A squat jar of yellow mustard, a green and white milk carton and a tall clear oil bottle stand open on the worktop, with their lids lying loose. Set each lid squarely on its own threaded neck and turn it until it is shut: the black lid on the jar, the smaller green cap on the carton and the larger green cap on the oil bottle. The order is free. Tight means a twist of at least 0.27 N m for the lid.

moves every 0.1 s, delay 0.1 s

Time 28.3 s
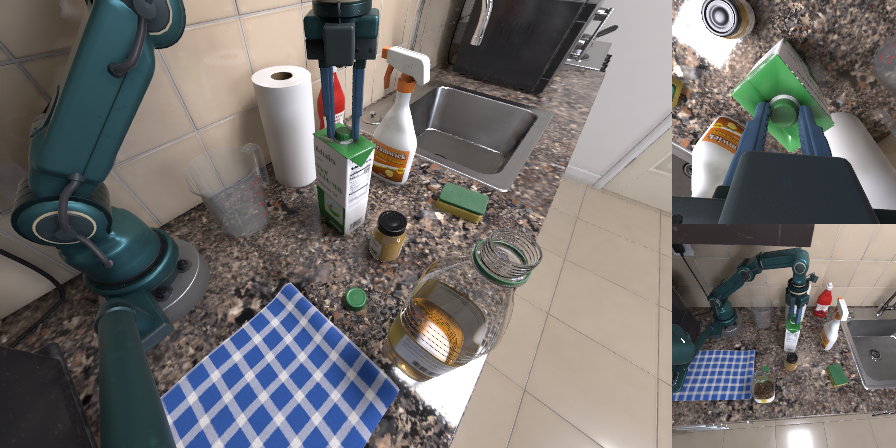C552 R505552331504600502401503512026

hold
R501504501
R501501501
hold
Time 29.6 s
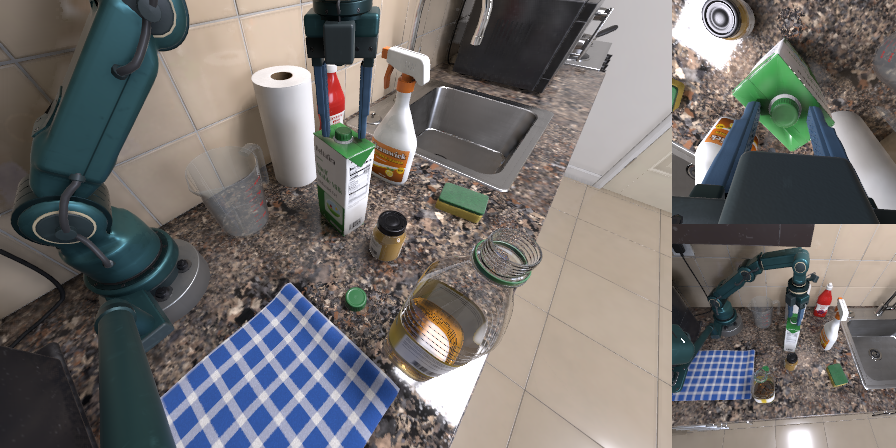C552 R505550330504600502401504513044

R497485479501500494500
R497493475501501492500
R498500472502502491500
R499508470502503489500
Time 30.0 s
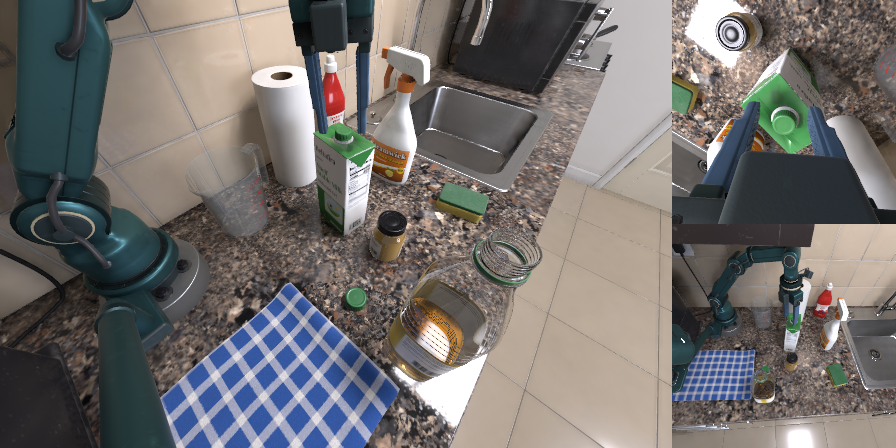C552 R504547322513599504402512514044

R501515468501503487503
R502523464499503486500
R503531460496502485505
R504540454489497486500
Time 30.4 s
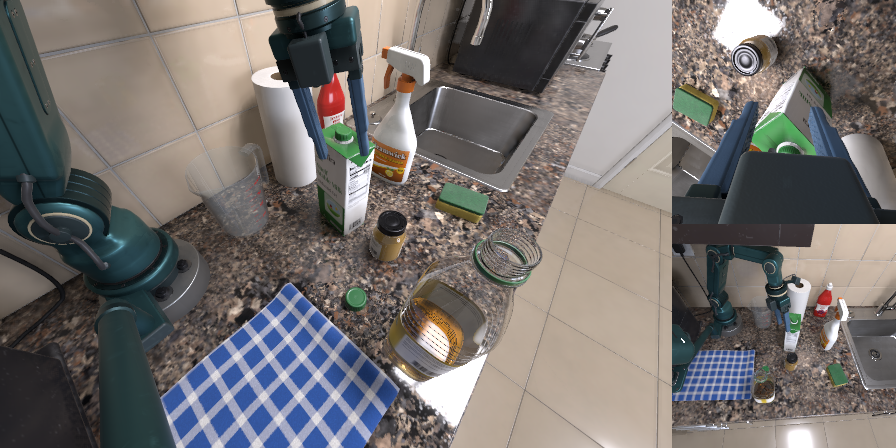C552 R505552313526597503405525517050

R505547450481491488500
R505549450472482492500
R505547454465475498500
R506544460460471504500
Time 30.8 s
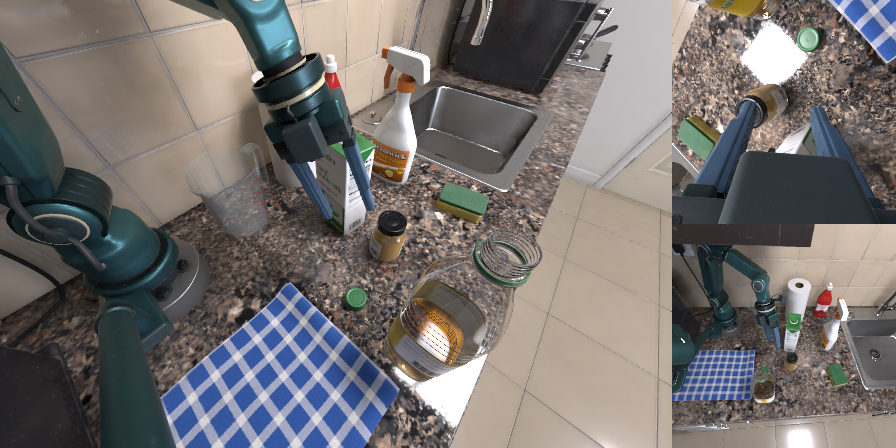C552 R507568295537591481407536491050

R507541465457471508503
R509538469457473510500
R510534473459477511500
R509528479466482509500
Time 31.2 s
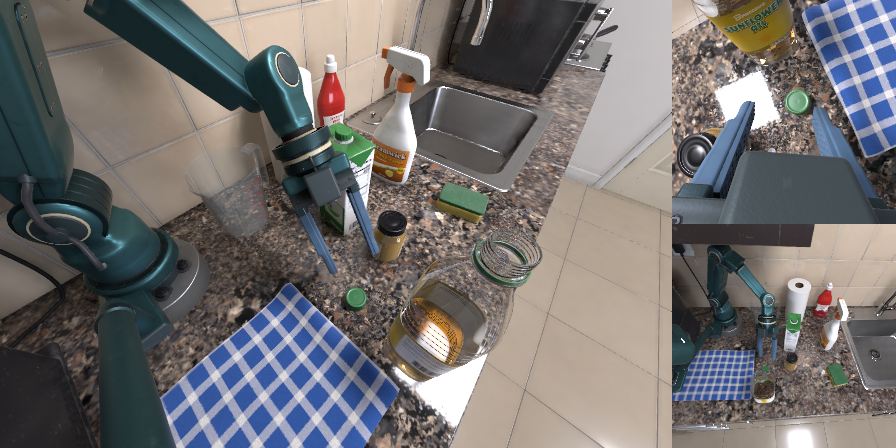C552 R509579287537581455411517457053

R508521485474488506500
R505513491484493503500
hold
R501502498496499501500
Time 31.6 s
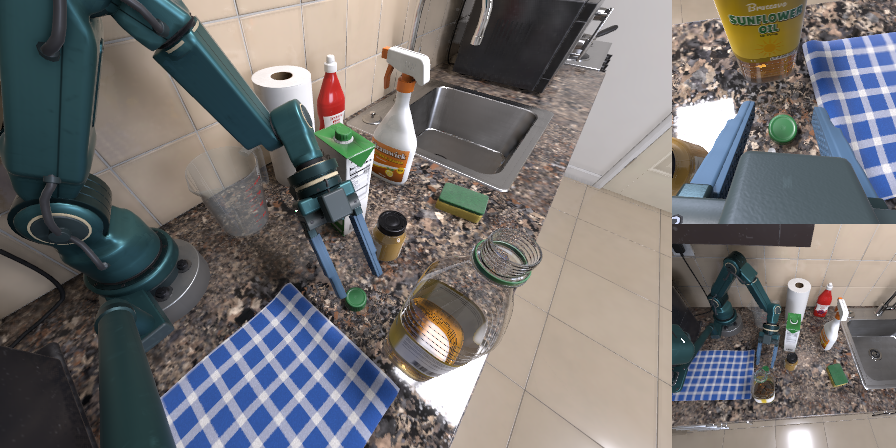C552 R511584283539571441416501446053

hold
hold
hold
R500511500
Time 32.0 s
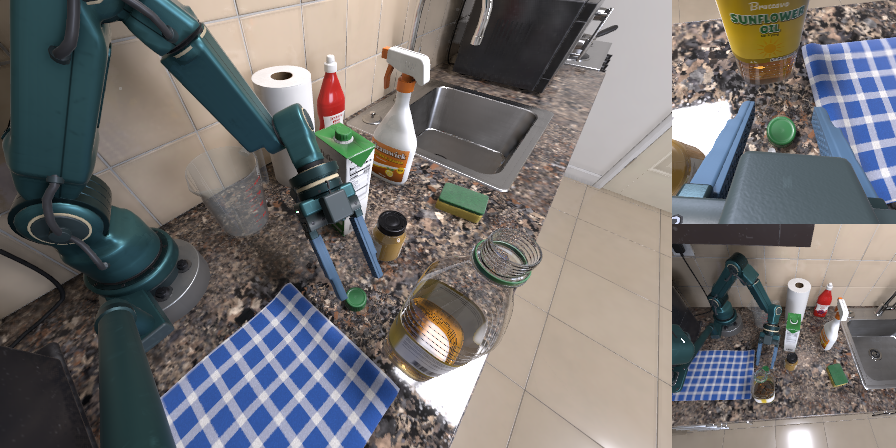C552 R511584283538571440416500446053

R500521499
R500530499
R500532500
R499530500
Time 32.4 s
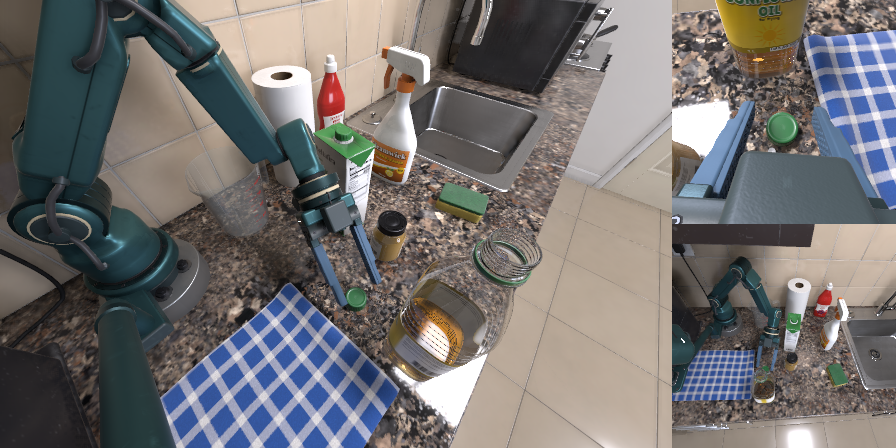C552 R511593282538570440416500446053

R499526500
R500519500
hold
hold
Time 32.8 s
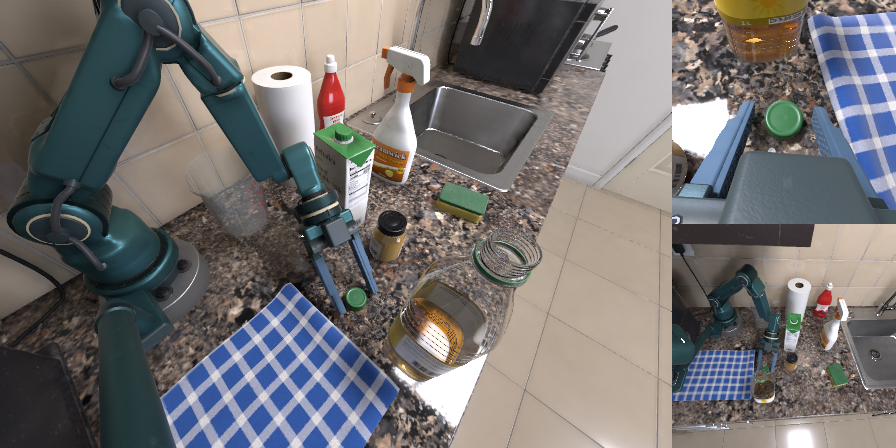C552 R511598282538570440416500446053

R500502500
hold
R500500500500500500460
R500500500500500500460
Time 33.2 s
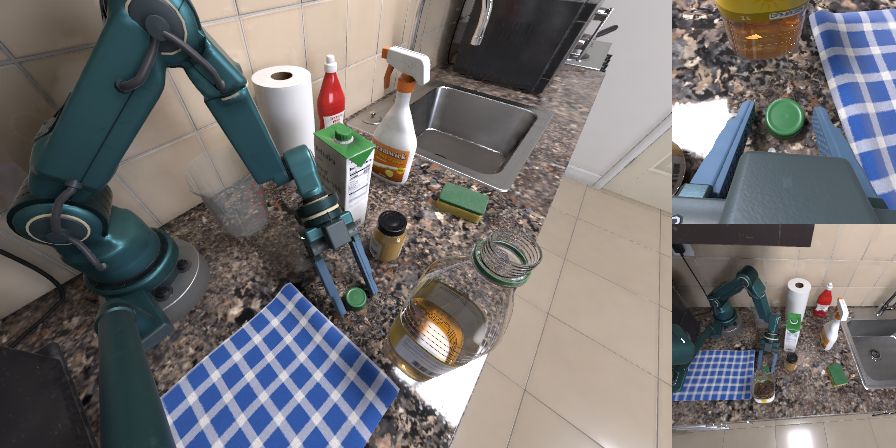C552 R511599282538571440416500446036

R500500500500500500460
R500500500500500500490
R500500500500500500490
R500500500500500500490
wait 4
R498492500503499501500
R496482499506498503500
R493469497513497504500
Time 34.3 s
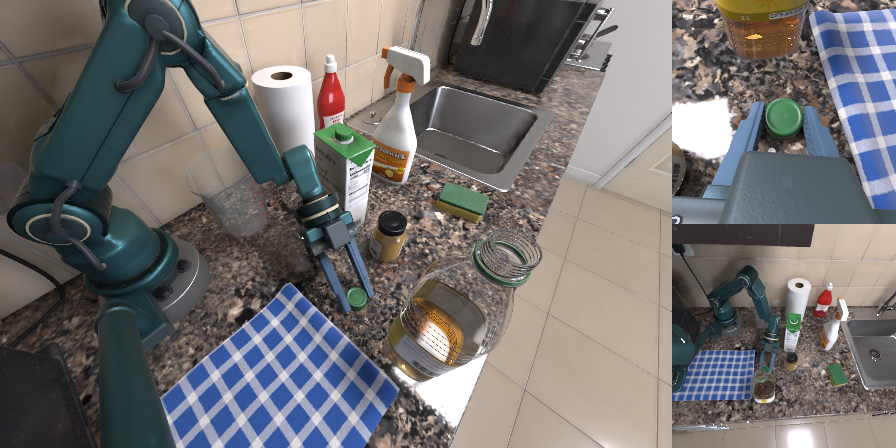C552 R511598282538571441416500445035

R491460495520497504500
R492454494524499500500
R495451495525502496500
R499452496524506493500
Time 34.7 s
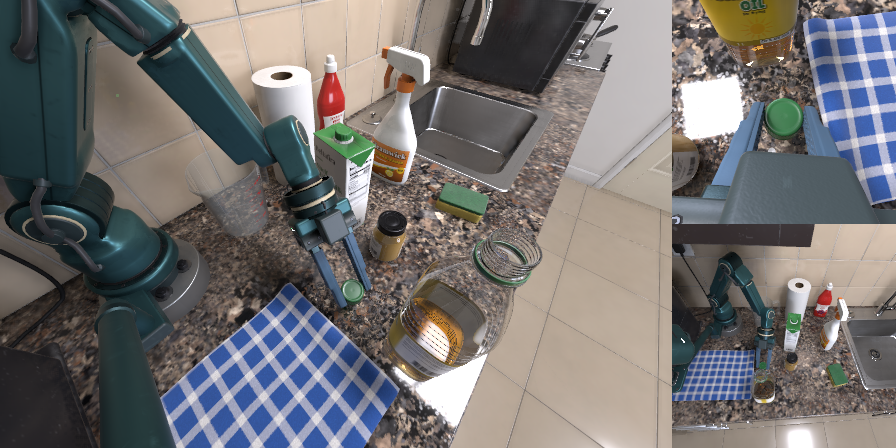C552 R509586281537583458417509445035

R502454497522508492500
R505454499520508493500
R506451500517504494500
R507442499511494496500
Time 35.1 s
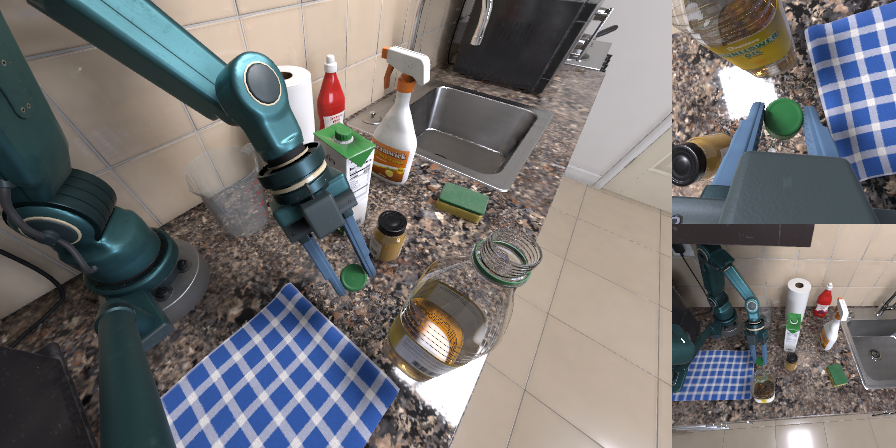C552 R509571280541588475415528456035

R508433497505483497500
R512426495494470495500
R517423491485460492500
R525426485475454489500
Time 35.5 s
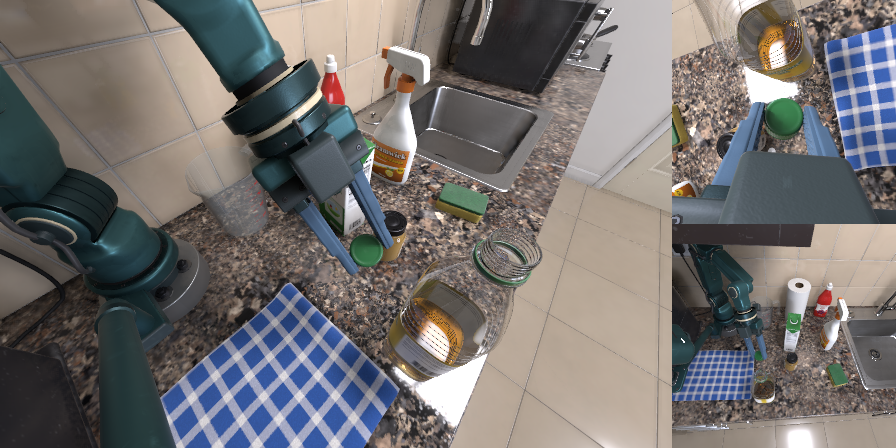C552 R512551278548587487425533442035

R533432479468454487500
R540446474467459488500
R543461471469465490500
R539477473476474493500
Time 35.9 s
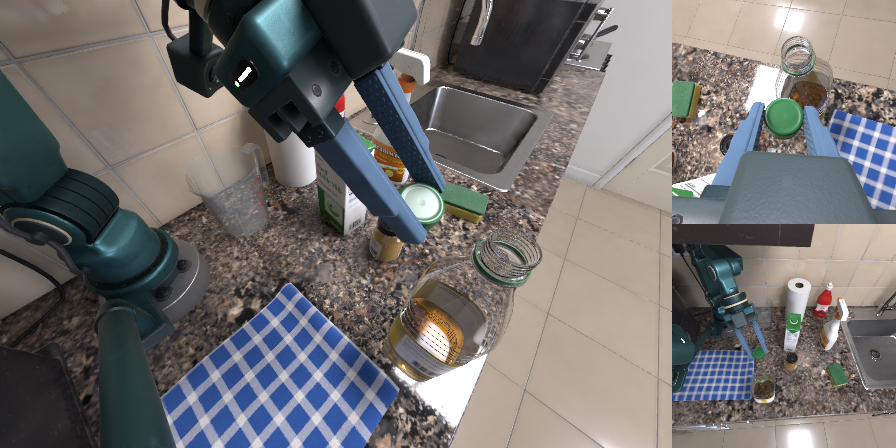C552 R522531272564576489464517408035

R532488478483482495500
R521495486490490497500
R511498492495495499500
hold
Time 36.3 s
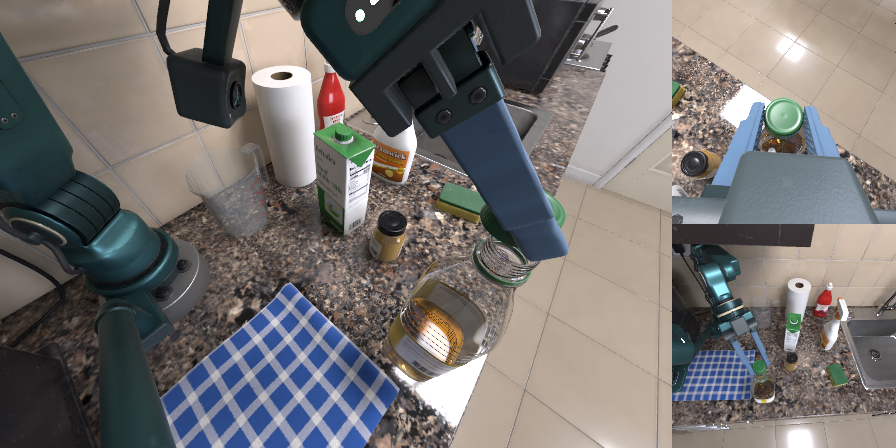C552 R532527266570571489484501401035

hold
hold
hold
R501503501500495500500
R502505501500490500500
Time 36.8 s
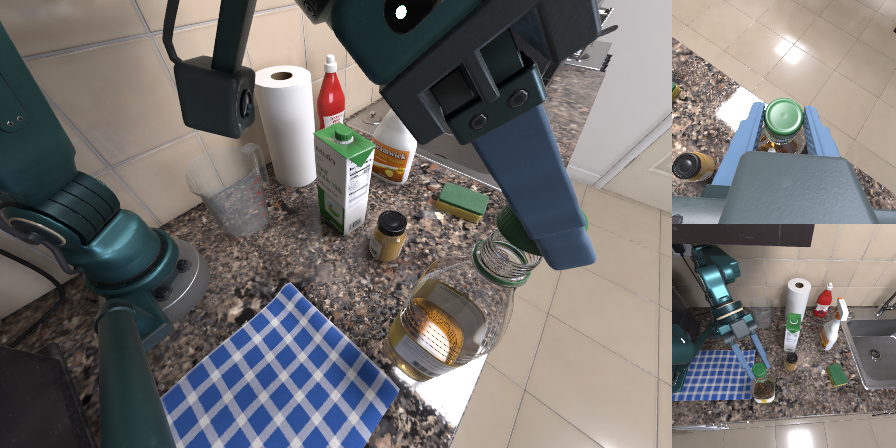C552 R532527265570571489485500401035

R502507501500486500500
R502507501500486500500
R502507501500489500500
R501506501
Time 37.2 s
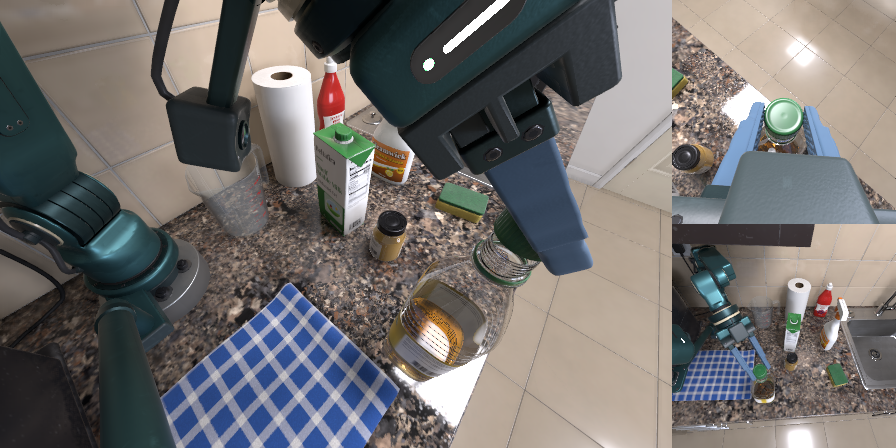C552 R533529266571571499498500400035

hold
R500502500
hold
hold
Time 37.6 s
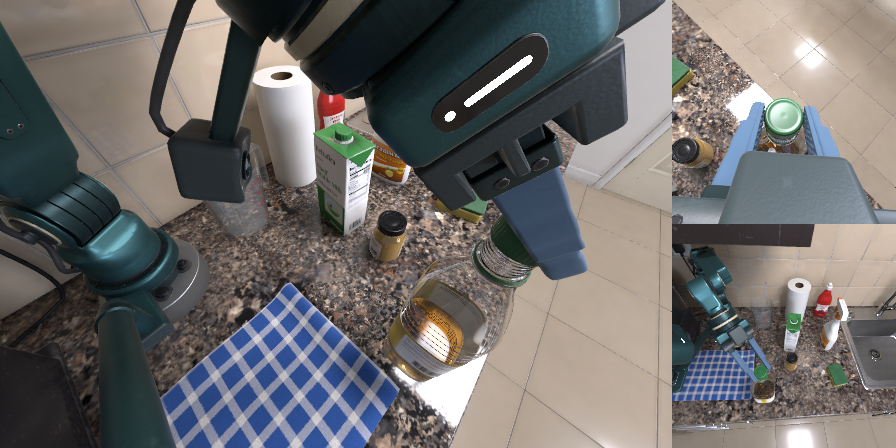C552 R533530266571571501502500400035

hold
R499501500
hold
R499503500
R500504500
R500505500
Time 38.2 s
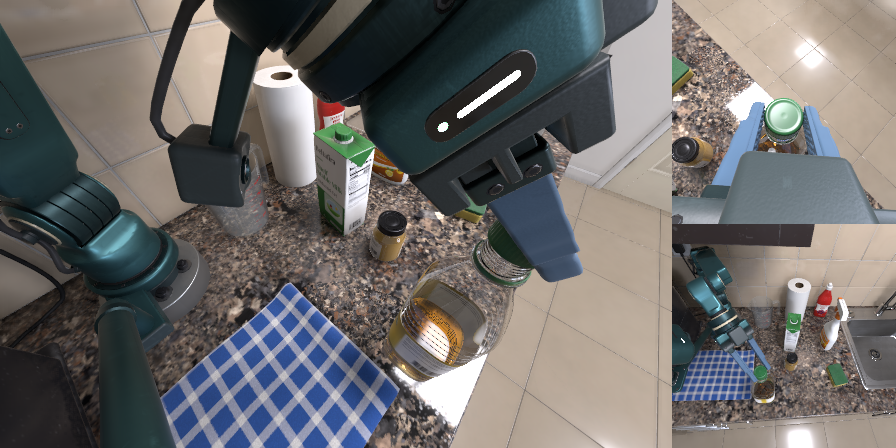C552 R533531266570571501502500400035

R500505500
hold
hold
hold
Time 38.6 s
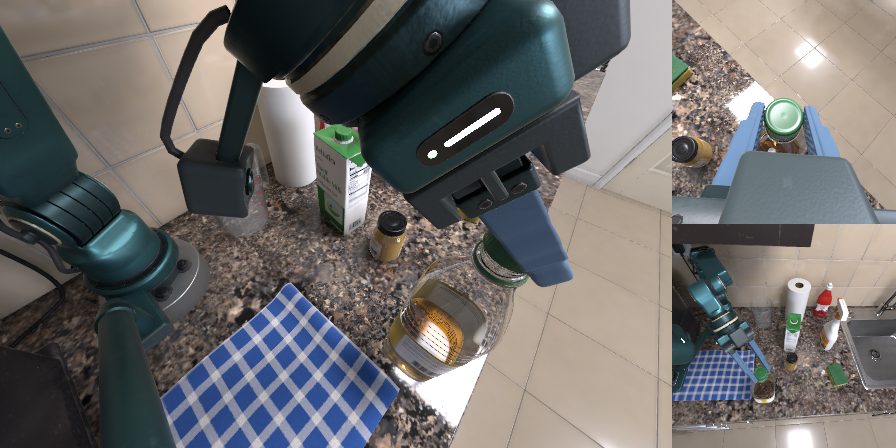C552 R533532266571571501502500400035

hold
R500504500
R501507500500502500500
R501508499500511500500
R500507499500521500500
R500504499500529500500
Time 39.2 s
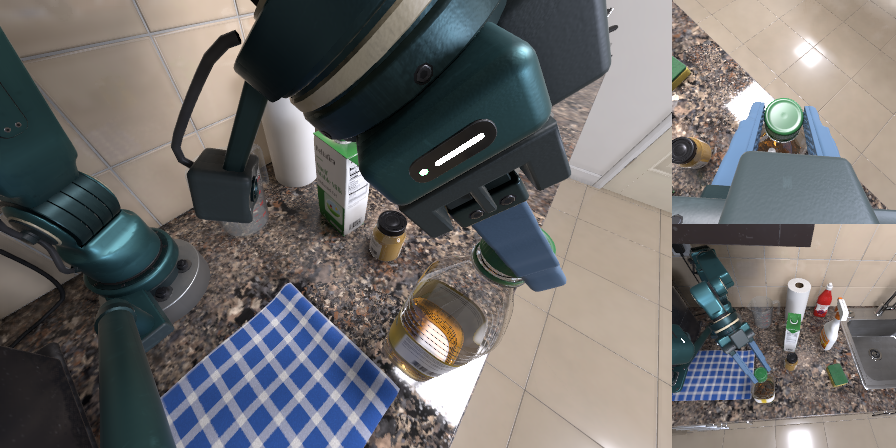C552 R533534266571571498497500400035

R500504499500533500500
R500504499500536500500
R500504498500541500500
R500504498500546500500
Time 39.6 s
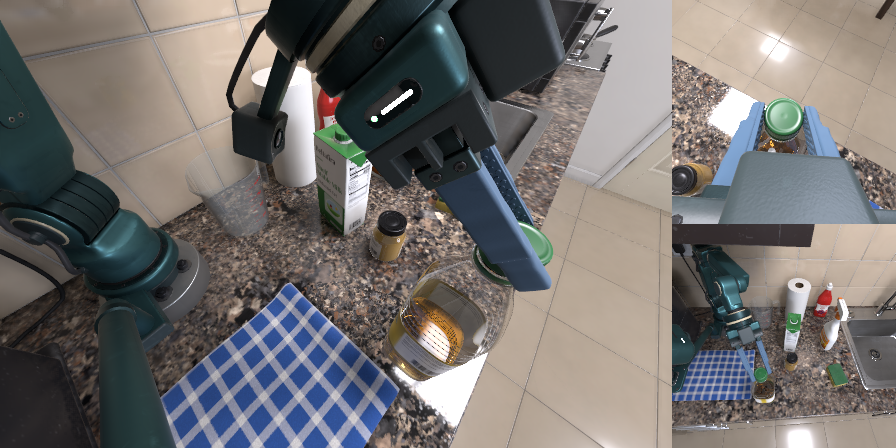C552 R533534265566571474463500407035

R500503498500546500500
R499502498500542500500
R499502498500530499500
R499502499500518499500
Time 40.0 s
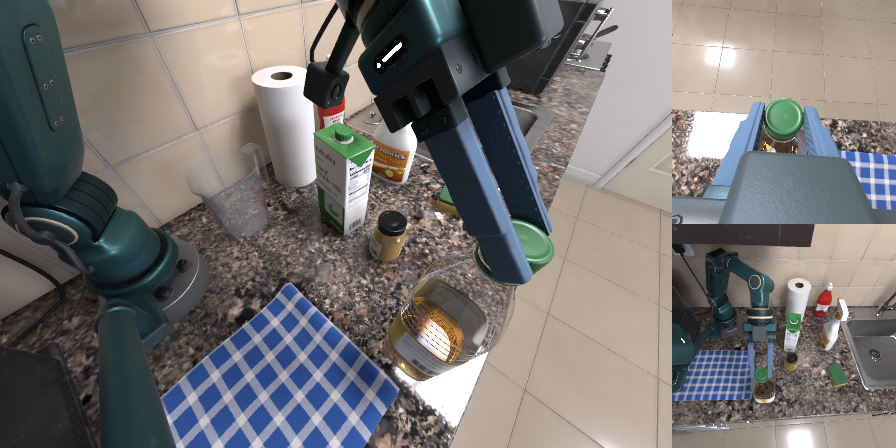C552 R533534265547571447425499433035

hold
hold
hold
hold
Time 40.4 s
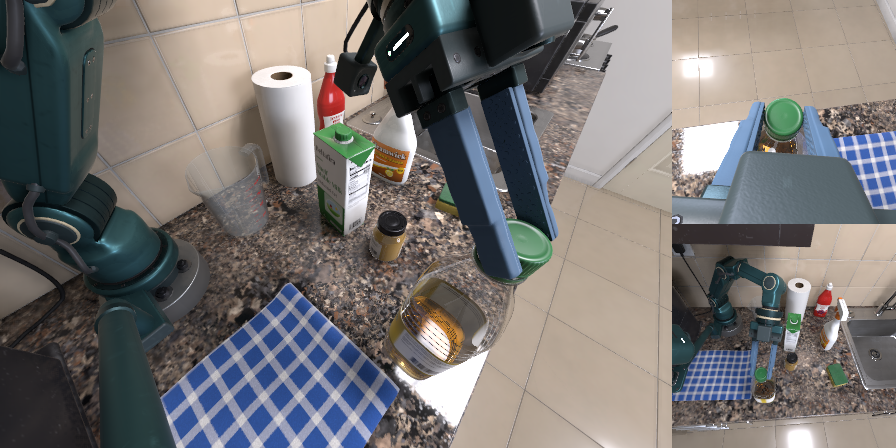C552 R532534265541570442419500442035

R500501499
R500500499501500500516
hold
hold
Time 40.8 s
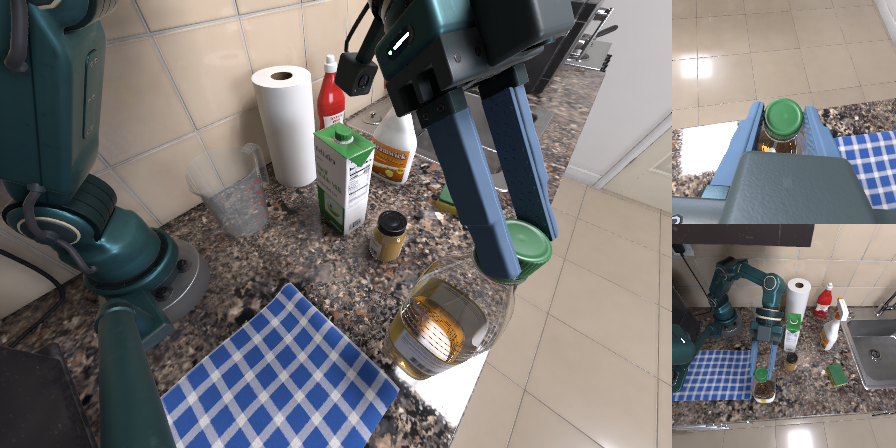C552 R532534265541571442419500442051

hold
R501499500500499500500
R501500501500490500500
R501500501500479500500
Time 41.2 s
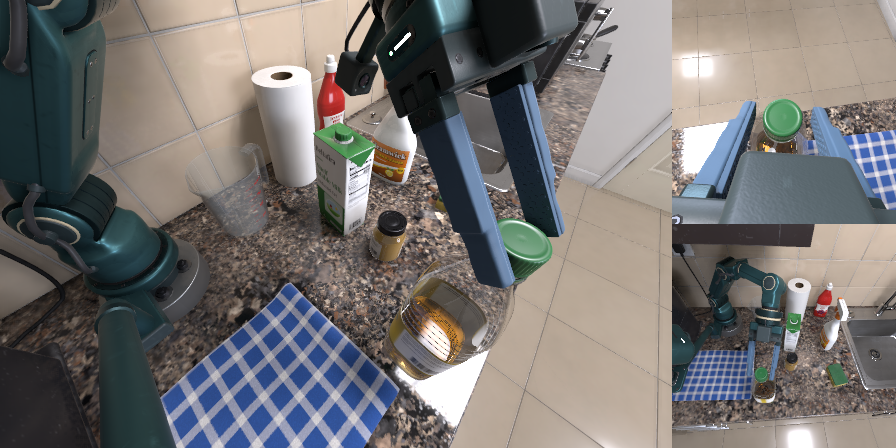C552 R532534265541571443419500441051

R501500502500466500500
R501501502500458500500
R501500503500456500500
R500500502500458499500
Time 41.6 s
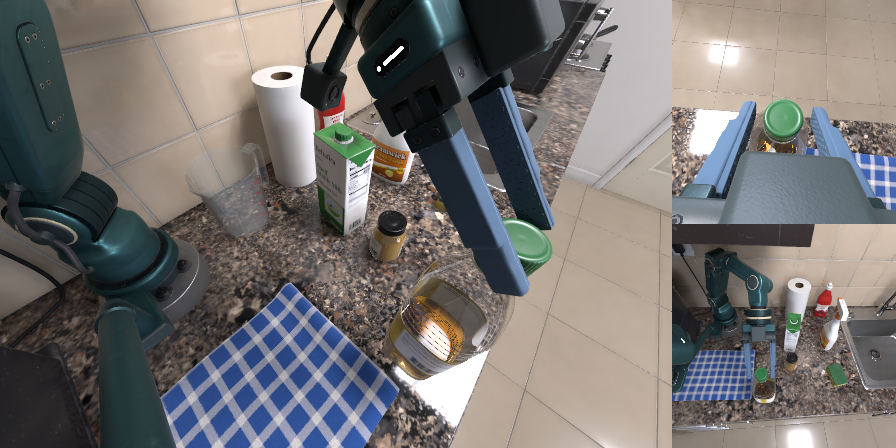C552 R533534265560572464449500414051

R500499502500461499500
R500498501499463499500
R501498502499465499500
R501498503499472499500
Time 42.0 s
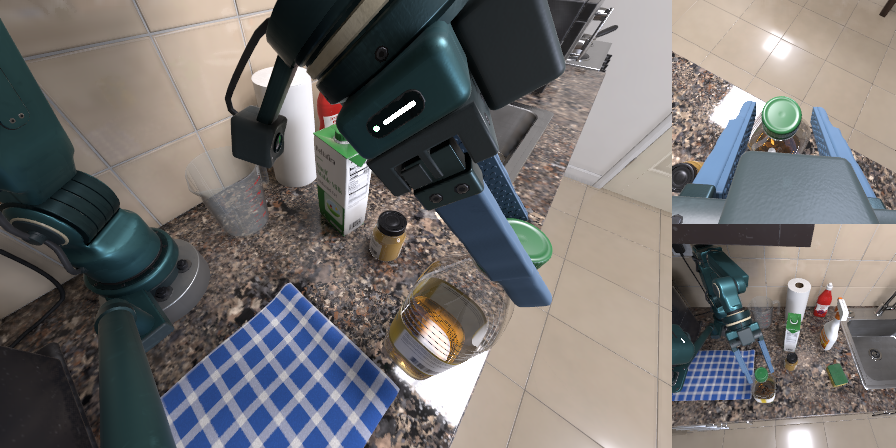C552 R533534265569571488482501402051

R501498503499482499460
R501498502500491499460
R501499501500497500460
R500500501500499500490
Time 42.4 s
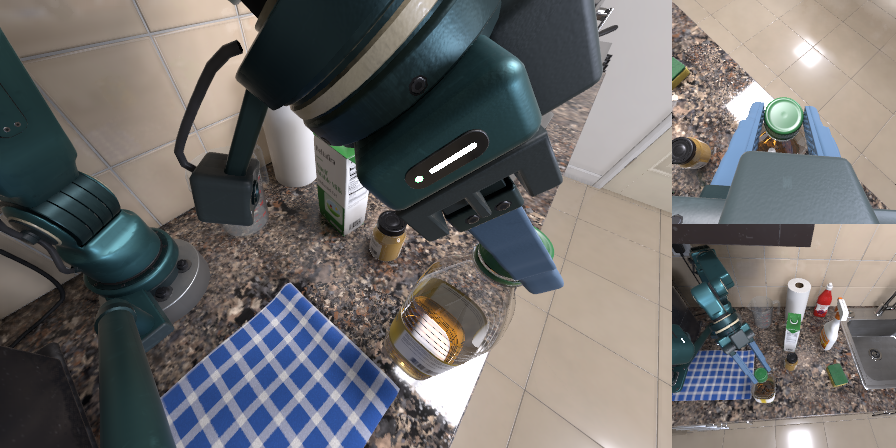C552 R533534266571571501502500400035

R500500500500501500490
R500502499500509500490
R500503498500519500500
R500504499500528500500
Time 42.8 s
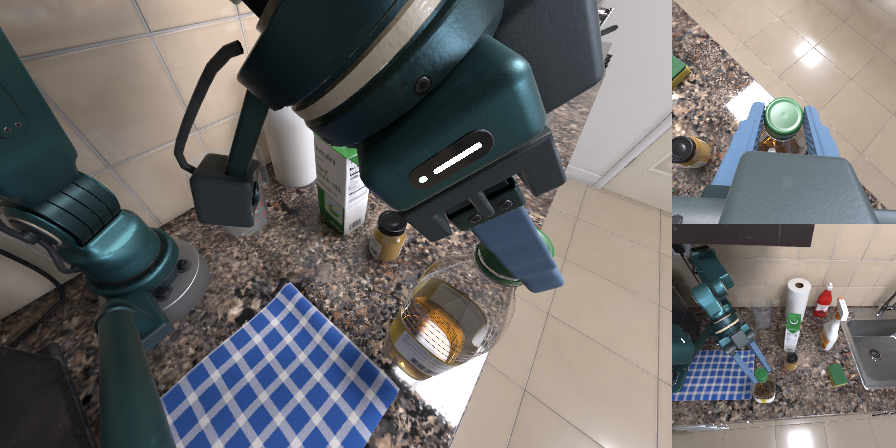C552 R533534266571571496495500400035

R500504499500533500500
R500504499500536501500
R500504499500540501500
R499504498500545500500
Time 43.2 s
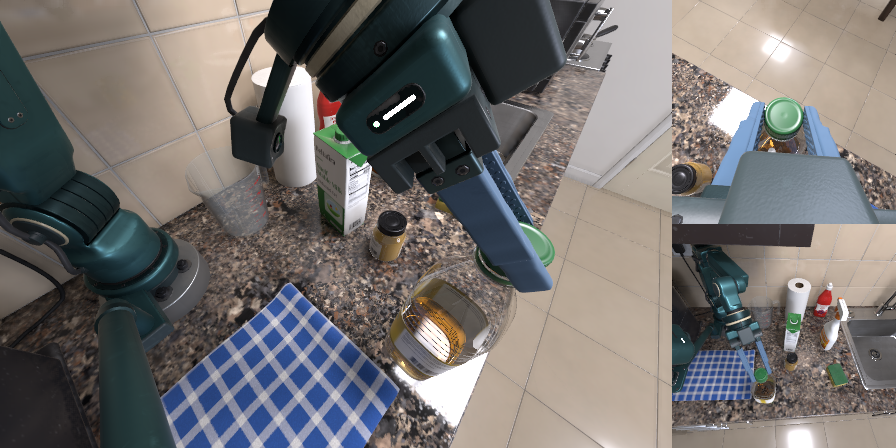C552 R533534265566571475465500406035

R498503497500546500500
R498502497500544499500
R498501498500533499500
R499500499500520499516
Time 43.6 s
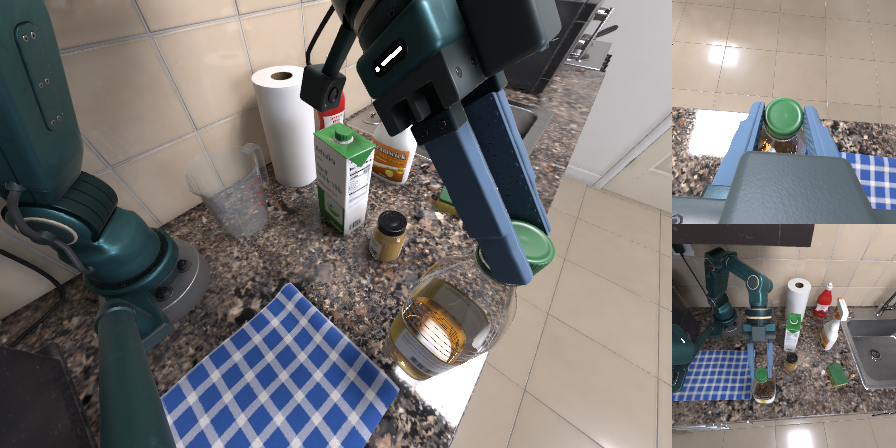C552 R533534265546571446424500435035

R499500500500510500500
hold
R500500500500494500500
R501500501500483500500
